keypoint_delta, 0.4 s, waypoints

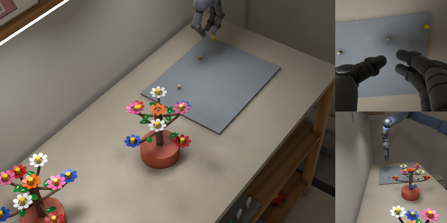R 107 1235 1644, 1 100 -1, 72 -1 69, 17, tips 0 -20 177, 15 19 178, -15 19 178. Base. Camera 1390, -2 71 70, 100 3 0

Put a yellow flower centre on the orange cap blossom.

R537588613494500501505499503i500500500m500500500 B500500500
